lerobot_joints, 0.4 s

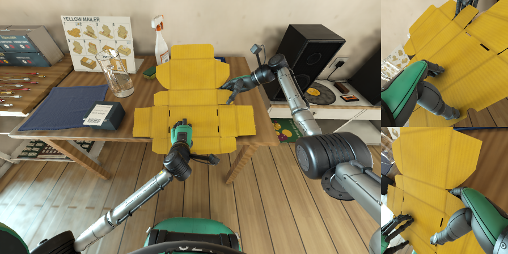R joints 61 13 -16 49 66 -89 14, 614 -106 861, -52 65 -56, 85 32 -42, 93, tips 15 -6 124, 21 105 122, 4 100 126, -12 101 122, -27 96 106. L joints 10 19 -46 117 -35 -65 58, 469 36 768, 42 0 -91, -91 -2 -42, 96, tips 16 8 123, 21 -103 125, 3 -107 124, -12 -106 122, -28 -104 103. Torso joints 218. Base. Head 3 43. Camera 147 4 1260, 61 4 -79, 5 -100 -1
{"right_j1.pos": 61.1, "right_j2.pos": 13.5, "right_j3.pos": -15.8, "right_j4.pos": 48.8, "right_j5.pos": 65.8, "right_j6.pos": -88.8, "right_j7.pos": 13.5, "right_grip.pos": 97, "right_thumb_x.pos": 14.9, "right_thumb_y.pos": -5.9, "right_thumb_z.pos": 124.2, "right_index_x.pos": 20.5, "right_index_y.pos": 104.6, "right_index_z.pos": 122.4, "right_middle_x.pos": 4.0, "right_middle_y.pos": 99.6, "right_middle_z.pos": 125.6, "right_ring_x.pos": -12.5, "right_ring_y.pos": 100.8, "right_ring_z.pos": 121.6, "right_little_x.pos": -27.1, "right_little_y.pos": 96.5, "right_little_z.pos": 106.3, "left_j1.pos": 10.1, "left_j2.pos": 19.0, "left_j3.pos": -46.0, "left_j4.pos": 117.0, "left_j5.pos": -35.5, "left_j6.pos": -65.1, "left_j7.pos": 57.6, "left_grip.pos": 100, "left_thumb_x.pos": 16.0, "left_thumb_y.pos": 8.0, "left_thumb_z.pos": 123.3, "left_index_x.pos": 21.1, "left_index_y.pos": -103.3, "left_index_z.pos": 125.0, "left_middle_x.pos": 2.8, "left_middle_y.pos": -106.7, "left_middle_z.pos": 124.1, "left_ring_x.pos": -12.5, "left_ring_y.pos": -105.6, "left_ring_z.pos": 121.6, "left_little_x.pos": -28.2, "left_little_y.pos": -103.5, "left_little_z.pos": 102.7, "t1.pos": 218.0, "forward.pos": 0.0, "left.pos": 0.0, "turn_left.pos": 0.0, "pan.pos": 2.9, "tilt.pos": 43.4}

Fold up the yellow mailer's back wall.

{"right_j1.pos": 63.3, "right_j2.pos": 11.4, "right_j3.pos": -16.0, "right_j4.pos": 37.6, "right_j5.pos": 65.6, "right_j6.pos": -83.9, "right_j7.pos": 4.9, "right_grip.pos": 94, "right_thumb_x.pos": 15.0, "right_thumb_y.pos": -6.1, "right_thumb_z.pos": 124.1, "right_index_x.pos": 22.6, "right_index_y.pos": 98.9, "right_index_z.pos": 125.1, "right_middle_x.pos": 4.0, "right_middle_y.pos": 99.8, "right_middle_z.pos": 125.6, "right_ring_x.pos": -12.5, "right_ring_y.pos": 100.6, "right_ring_z.pos": 121.7, "right_little_x.pos": -27.9, "right_little_y.pos": 99.7, "right_little_z.pos": 104.3, "left_j1.pos": 18.6, "left_j2.pos": 14.0, "left_j3.pos": -40.6, "left_j4.pos": 113.7, "left_j5.pos": -12.0, "left_j6.pos": -80.4, "left_j7.pos": 43.9, "left_grip.pos": 99, "left_thumb_x.pos": 15.6, "left_thumb_y.pos": 6.8, "left_thumb_z.pos": 123.5, "left_index_x.pos": 20.8, "left_index_y.pos": -105.3, "left_index_z.pos": 123.9, "left_middle_x.pos": 6.1, "left_middle_y.pos": -102.5, "left_middle_z.pos": 126.2, "left_ring_x.pos": -12.5, "left_ring_y.pos": -105.6, "left_ring_z.pos": 121.6, "left_little_x.pos": -28.1, "left_little_y.pos": -103.7, "left_little_z.pos": 102.8, "t1.pos": 218.1, "forward.pos": 0.1, "left.pos": -0.1, "turn_left.pos": 0.0, "pan.pos": 2.9, "tilt.pos": 43.4}
